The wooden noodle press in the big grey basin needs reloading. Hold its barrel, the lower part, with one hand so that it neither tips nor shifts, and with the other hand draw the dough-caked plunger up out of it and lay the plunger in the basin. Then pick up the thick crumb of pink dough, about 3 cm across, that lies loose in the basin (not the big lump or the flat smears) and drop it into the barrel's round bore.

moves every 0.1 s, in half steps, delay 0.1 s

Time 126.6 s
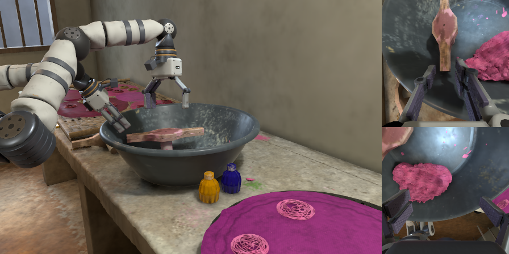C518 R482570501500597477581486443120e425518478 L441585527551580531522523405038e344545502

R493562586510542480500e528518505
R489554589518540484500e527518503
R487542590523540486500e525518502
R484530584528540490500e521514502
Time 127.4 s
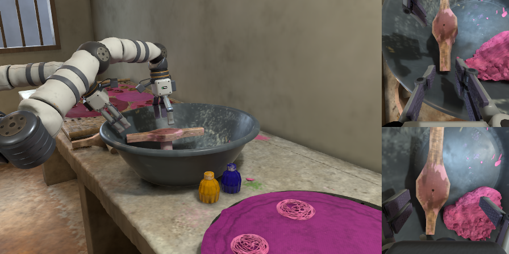C518 R477588535509599495531493405120e436527480 L441585527551580531522523405038e344545502

R497500518508508501500
hold
R499500502502500501500
hold
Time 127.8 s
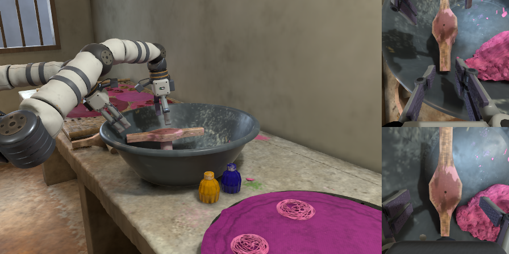C518 R476588539508600501523499403120e438528480 L441585527551580531522523405038e344545502

hold
R500516500500500500474
R498532499
R498536499
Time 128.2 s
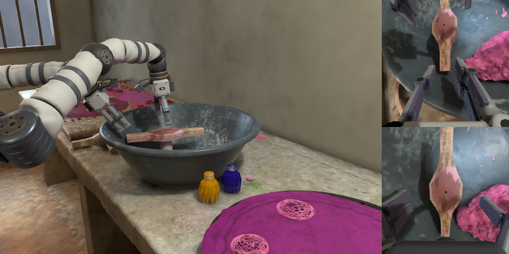C518 R476589539508600502523500403120e437528480 L441585527551580531522523405038e344545502

R500530500
R500524500
R500520500
R500512500
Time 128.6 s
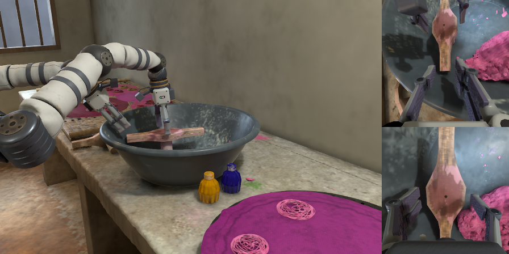C518 R476597539508600502523500403094e437529481 L441585527551580531522523405038e344545502

hold
hold
R500500500500500500460
R500500500500500500460
R500500500500500500460
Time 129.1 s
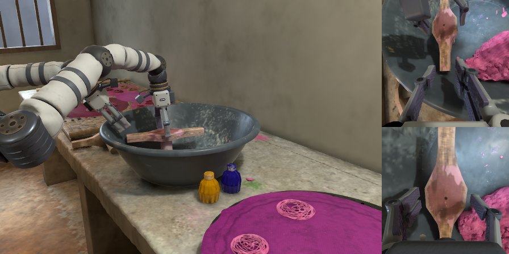C518 R476598539508600502523500403094e437529481 L441585527551580531522523405038e344545502

hold
R500500500500500500460
R500500500500500500490
R500500500500500500490
R500500500500500500490
hold
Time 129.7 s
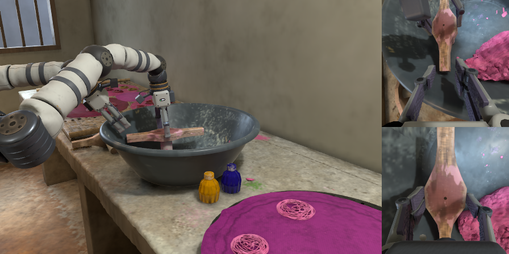C518 R476598539508600502523500403077e437529481 L441585527551580531522523405038e344545502

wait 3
R500496500
R500492500500498500500
R500492500500490500500
R500496500500482500500
R500500500500474500500
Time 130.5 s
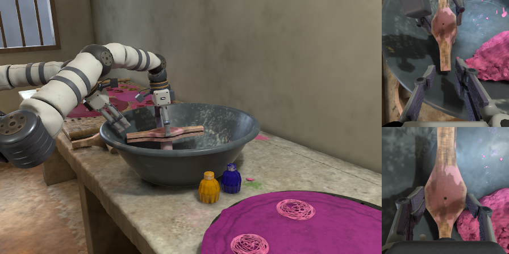C518 R476597539508600502528500404077e437529481 L441585527551580531522523405038e344545502

R500500500500468500500
R501498498500466500500
R501498498500466500500
R500500500500466500500
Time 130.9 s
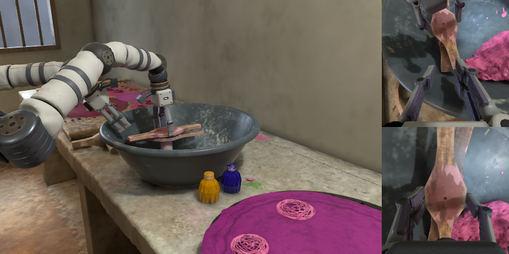C518 R476597539507600504550500413077e438528480 L441585527551580531522523405038e344545502

R500500500500466500500
R500498500500468500500
R500498500500474500500
R500500500500480500500
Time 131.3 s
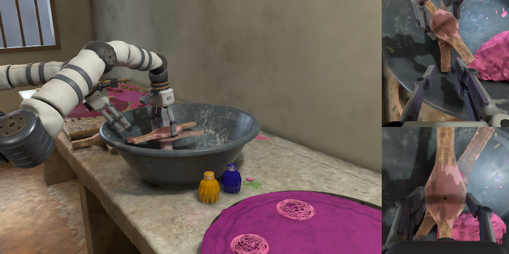C518 R476597539506600506570500428077e440526478 L441585527551580531522523405038e344545502

R500500500500486500500
hold
R500498500500498500500
hold
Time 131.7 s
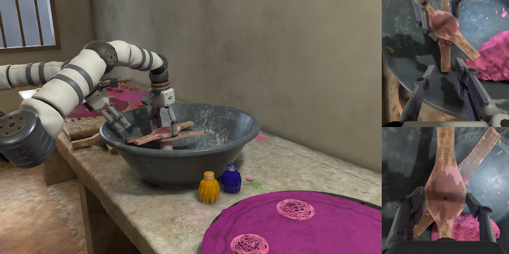C518 R476597539506600506576500435077e441526478 L441585527551580531522523405038e344545502

hold
L507518505
L514534508502500501500
L518540510
L515536511
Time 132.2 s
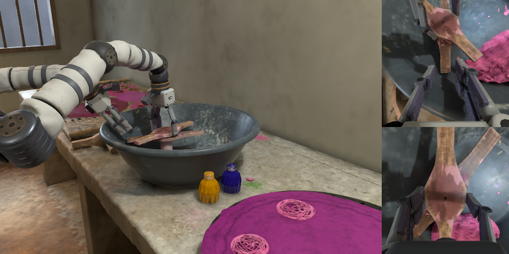C518 R476597539506600506576500435077e441526478 L442589528551580531522523405038e346547501

L511530509
L508522508
L505520504
L504518506
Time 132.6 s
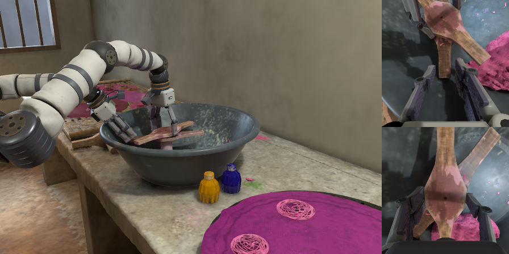C518 R476597539506600506576500435077e441526478 L445596530551580531522524405038e349551500

L504518506e504522500
L504516506e504526500
L503510503502500501500
L503508503503500499483
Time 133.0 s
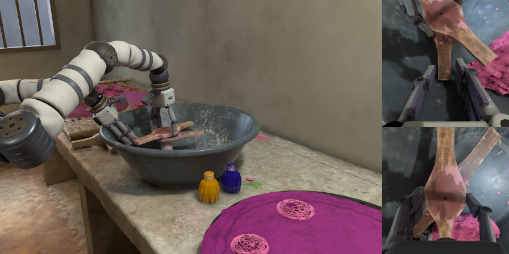C518 R476597539506600506576500435077e441526478 L446599531551580531521523405038e351554499

hold
R500500500
hold
hold
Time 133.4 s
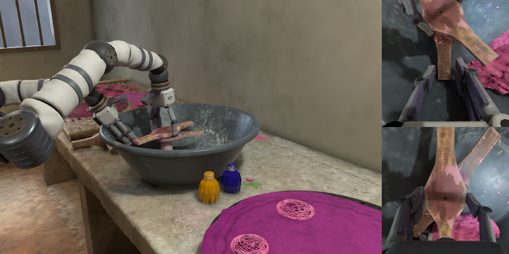C518 R476597539506600506576500435077e441526478 L446599531550581531521524405038e351555499

hold
hold
hold
R502486501
R502472501
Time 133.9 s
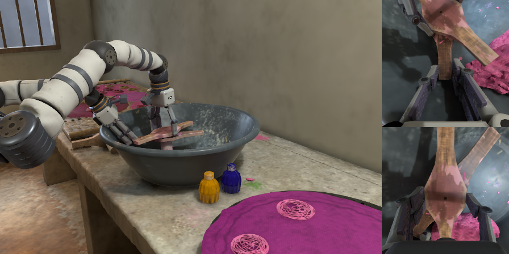C518 R476596539506600506576500435077e440526478 L446599531550581531521524405027e351555499

R500460500
R500454500
R502446501
R502444501
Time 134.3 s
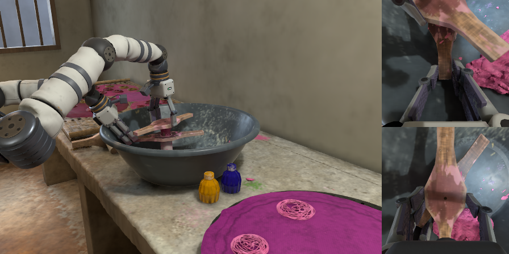C518 R476586539506600507576500435077e440524476 L446599531550581531521524405027e351555499

R500444500
R499446502
R501454503
R502466501
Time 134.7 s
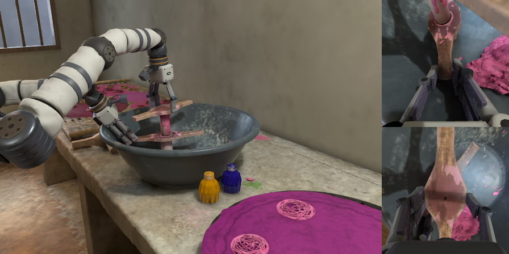C518 R476575539506600507576500435077e440524476 L446599531550581531521524405027e351555499

R502482501
hold
hold
hold
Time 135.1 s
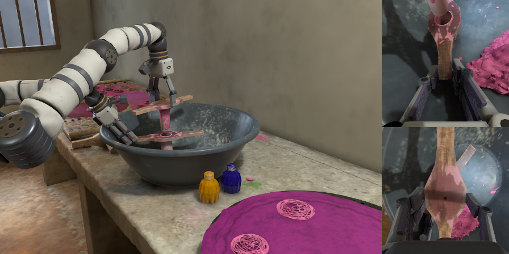C518 R476571539506600506576500435077e441526477 L446599531550581531521524405027e351555499

hold
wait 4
R526502485509506499500
R551506467518512499500
R568506450527516498500
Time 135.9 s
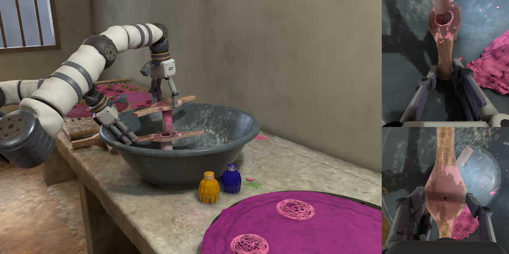C518 R481572536506599512573504432077e442519471 L446599531550581531521524405027e351555499

R575508444529518497500e515432422
R568510446528516496500e485452457
R564510451525516497500e465472490
R559514457526518495500e468486504
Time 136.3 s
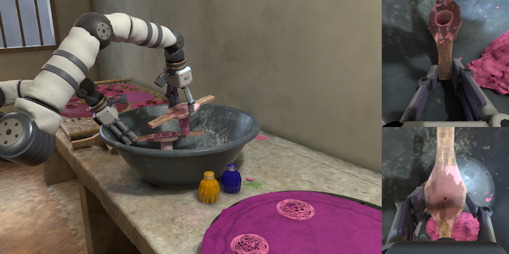C518 R494575526510595530565517426077e443509461 L446599531550581531521524405027e351555499

R557524463528520494500e481492503 L503506503
R548538468528520494500e493496501
R539544473530520495500e503500499
R533550477530520495500e513504495
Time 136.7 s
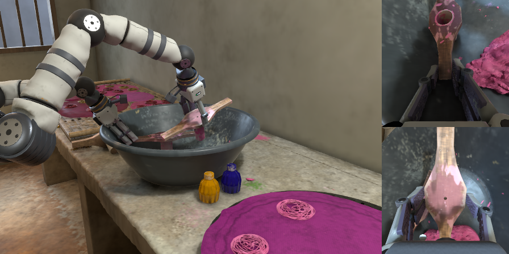C518 R505581519518586548555532423077e439507461 L446599531550581531521524405027e351555499

R531554478530520495500e525508491
R526550480528518496500e531508487
R520544484522516498500e533512488
R515538489518512499500e528516496
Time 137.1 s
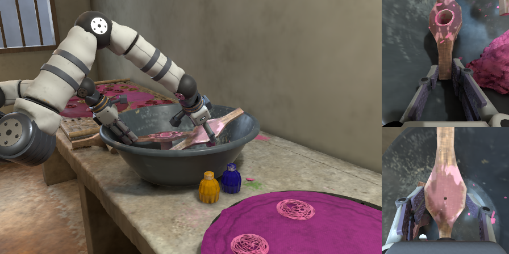C518 R512591514528573562546547424077e444508459 L446599531550581531521524405027e351555499

R509534493513508499500e520516504
R506530496511506500500e513516510
R503526499507504499500e506518516
R502526501505504498500e502520520
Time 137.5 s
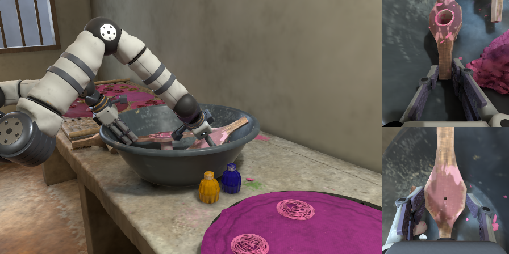C518 R514598512532567567541554426077e449512460 L446599531550581531521524405027e351555499

R499526502504504500500e502520522
R499520502e501518518
R500510500
hold
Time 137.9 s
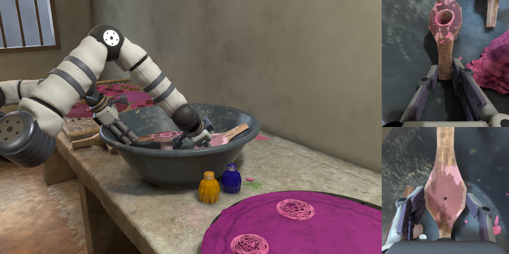C518 R514603513534565568540555427077e449516464 L446599531550581531521524405027e351555499

hold
hold
R500502500502500501519
hold
R500500500500500500500
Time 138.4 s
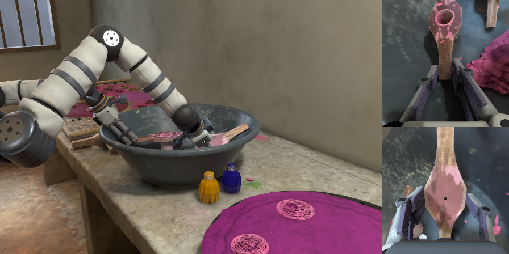C518 R514603513534565568540556427077e450516464 L446599531550581531521524405027e351555499

hold
hold
hold
hold
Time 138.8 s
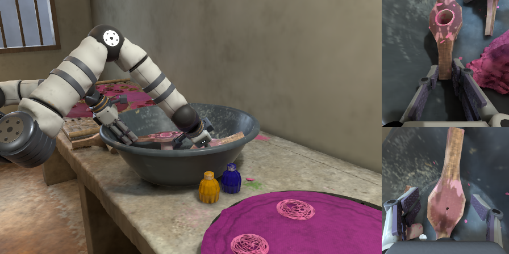C518 R514603512534565568540556427096e449516464 L446599531550581531521524405027e351555499

hold
hold
hold
hold
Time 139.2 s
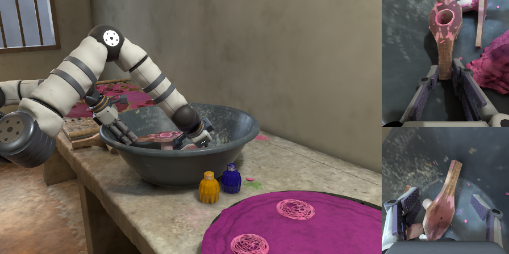C518 R514603512534565568540556427096e449516464 L446599531549581531521524405027e351555499

hold
hold
L500500500500500500500
hold
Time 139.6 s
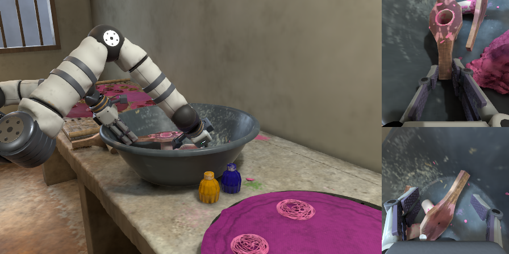C518 R514603512534565568540556427096e450516464 L446599531549581531521524405027e351555499

hold
hold
hold
R496474494500498500464e480490507 L500500500500500500513
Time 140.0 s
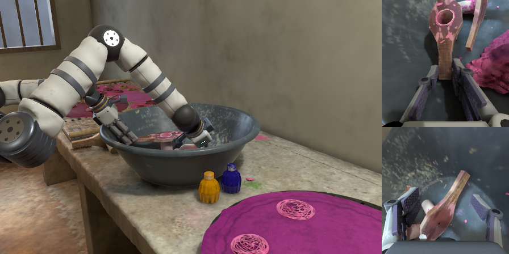C518 R514603513534565568540556427096e449516464 L446599531549581531521524405027e351555499

R494446484498494499460e460482512
R497428475496490498460e454482516
R509424469494488498460e462492519
R530428458493486497500e488510519
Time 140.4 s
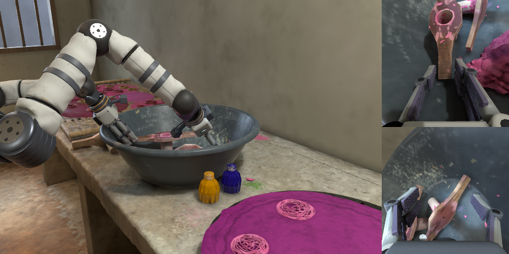C518 R514591508531566569544554428096e443513466 L446599531549581531521524405040e351555499

R552438448490484498500e518528514 L500500500
R564442440487482499500e542534502 L501490498502500496500
R567446439486482496460e558524481 L498476495
R569450438487480495460e569516459 L494466493
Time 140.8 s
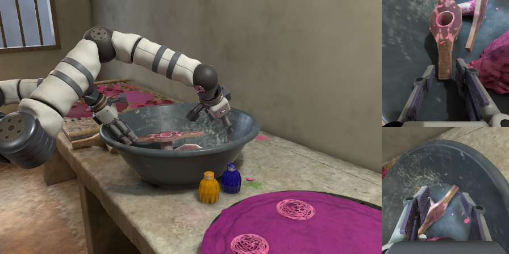C518 R524577497523571566553548430055e445517468 L445598531551580532521524405040e350554499

R573460435485480494460 L490462492
R573490433486478492460 L482448492
R573520433489474491460 L468436493499496502500
R567548437491474490500 L447438493497486503500e463458517
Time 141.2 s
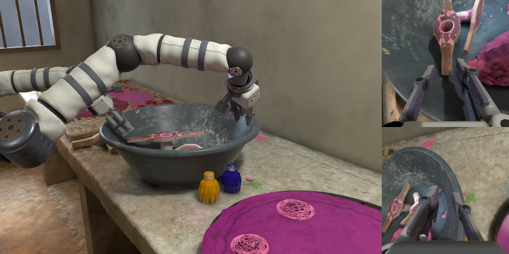C518 R540572484516577561567538436013e461522458 L442587529551580532522524405040e347548501

R556568449493476491500 L427452489493476506500e448460520
R536582471498482495500 L411460491492472508500e445456518
R516586492502488501500 L407466490492470510500e444460514
R502586505505494504500 L402466490492468510500e448464511
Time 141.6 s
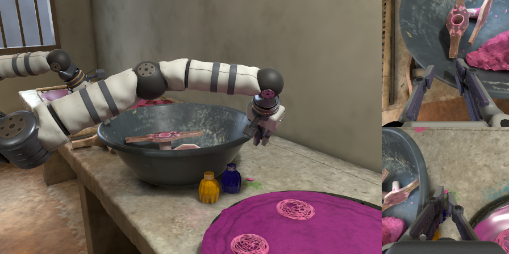C518 R550587475508580560577533446007e476536445 L426577527542582537537522410040e336539505

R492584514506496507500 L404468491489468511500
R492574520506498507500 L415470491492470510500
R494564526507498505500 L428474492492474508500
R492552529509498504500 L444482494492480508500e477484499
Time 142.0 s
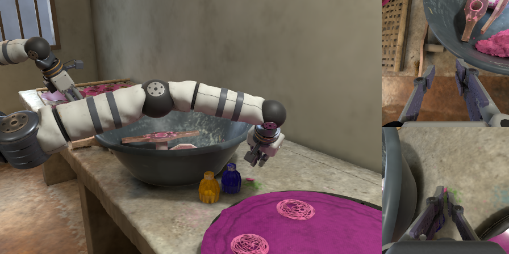C518 R548604479502577563577539450007e480546444 L407570524530586541555520419040e325531506

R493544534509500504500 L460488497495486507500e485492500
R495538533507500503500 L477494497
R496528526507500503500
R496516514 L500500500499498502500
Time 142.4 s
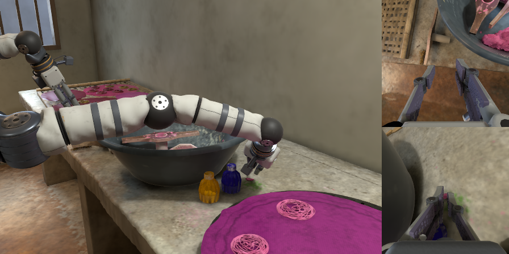C518 R547613486500574568577544453007e481554444 L400568523524588541561519423040e320528506

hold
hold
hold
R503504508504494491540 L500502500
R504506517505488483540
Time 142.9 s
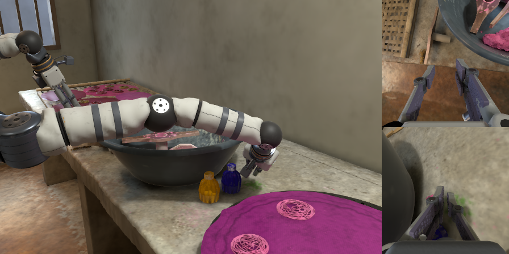C518 R546614487500572569577544454007e481556444 L400567523524588541562519424040e320528506

R503506523508482475540
R504506528510480472540
R504508528510480470540
R504508528510480470540
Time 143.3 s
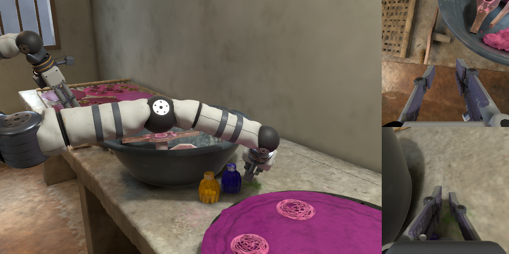C518 R547615493503567574589531468036e481557445 L400568523524588541562519424040e320528506

R505506524509482473540
R504504521508484475540
R504504517506488481540
R502504512505492487522
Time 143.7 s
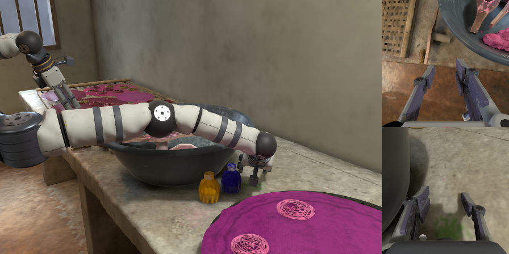C518 R548617497505562578597516481074e481559445 L400568523524588541562519424040e320528506

R502502505
hold
R500500500500500500500
hold
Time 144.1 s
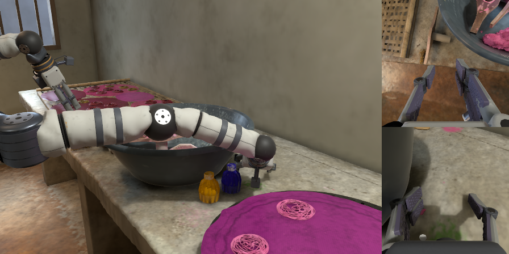C518 R548617499506560580598511485092e481561445 L400568523524588541562519424040e320528506

hold
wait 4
R501504503
R500506506
R499508508
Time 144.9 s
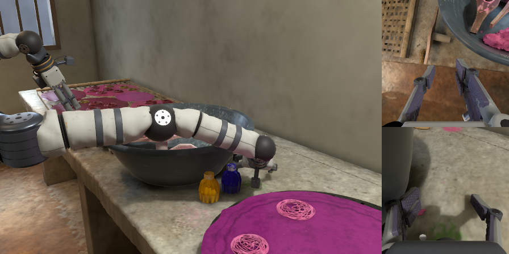C518 R548618499506560580598511485095e481562445 L400568523524588541562519424040e320528506

R499508508
R499508508
R499508508
R499508508
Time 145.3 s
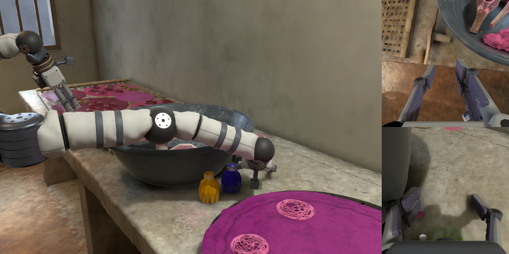C518 R548620501506560580598511485095e481564445 L400568523524588541562519424040e320528506

R498504504497498497500
R500500496494494493500
R499498491492490492500
R502496490491490490500
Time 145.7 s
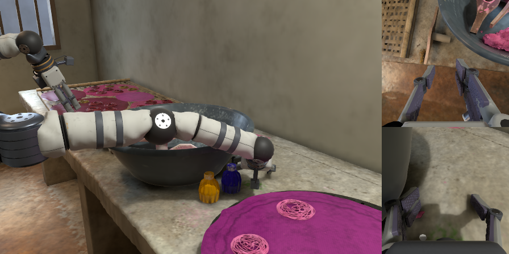C518 R548620501506562579599507487095e481564446 L400568523524588541562519424040e320528506

R504496491492490488500
R504494491492490488500
R504494491493490486500
R504494491493490486500
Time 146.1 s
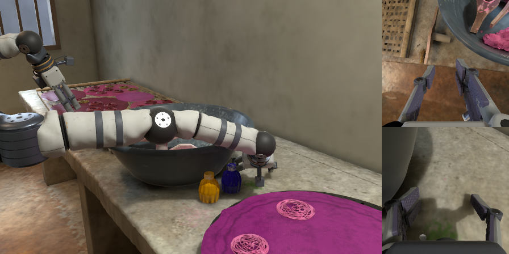C518 R548619499505566575600498495095e481564445 L400568523524588541562519424040e320528506

R504494491490492487500
R506496492488492488500
R507496494487492490500
R508498492487494490500
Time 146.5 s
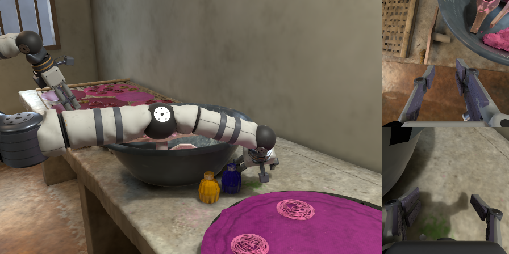C518 R549618497507571570599488502095e481561446 L400568523524588541562519424040e320528506

R508496492489496491500
R508496492490496492500
R508498490492496492500
R508498490492498492500
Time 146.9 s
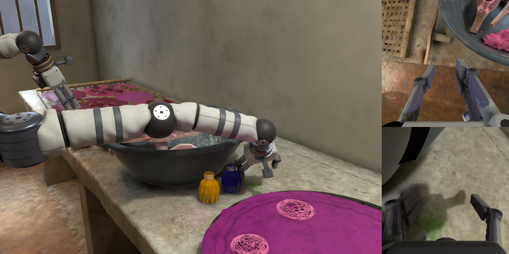C518 R551617496509576565598482507095e481560446 L400568523524588541562519424040e320528506

R508498490492498492500
R508498490494496493500
R508498492494496493500
R504500495
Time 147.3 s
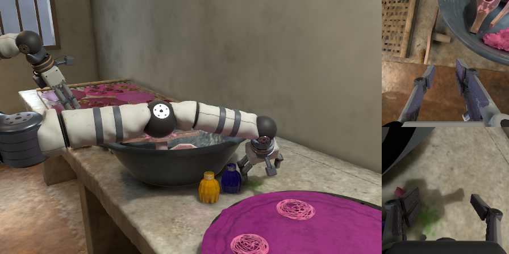C518 R553617493512579561597477511095e481560446 L400568523524588541562519424040e320528506

hold
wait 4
R500498500
hold
hold
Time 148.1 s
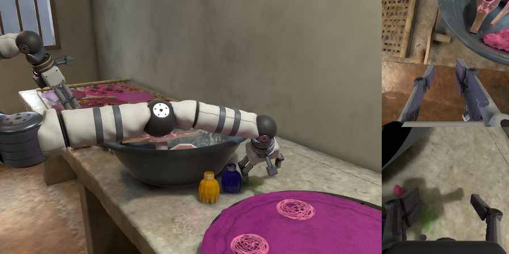C518 R553616493512579560596476511095e480559447 L400568523524588541562519424040e320528506

hold
R501494498500500500460
R501490498500500500460
R503488499500500500460
R502490501
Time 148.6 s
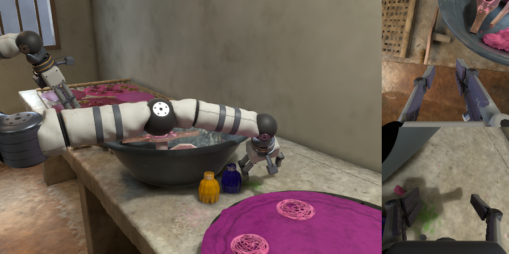C518 R553615493512579560597476511095e481558446 L400568523524588541562519424040e320528506

hold
R500498500501500498471
hold
R500500500500500500500
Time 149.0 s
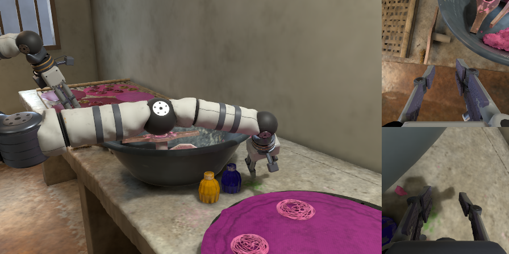C518 R553614493513579560596476511054e480558446 L400568523524588541562519424040e320528506

hold
hold
R494500489501504509460
R486502477499508517460
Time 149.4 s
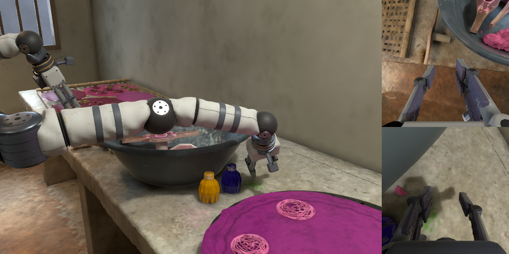C518 R553614493513579560596476511054e480558446 L400568523524588541562519424040e320528506

R480504466500510526465
R475504461500512530500
R477504462499512530500
R476504464499510528500
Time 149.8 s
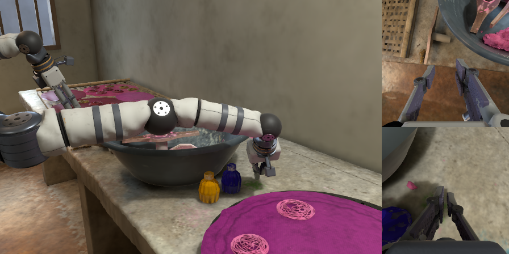C518 R550615486503580560600493504006e481557443 L400568523524588541562519424040e320528506

R478504469500508522500
R480502474501506518500e497498501
R480502481499504513500e495492511
R480504485498504510500
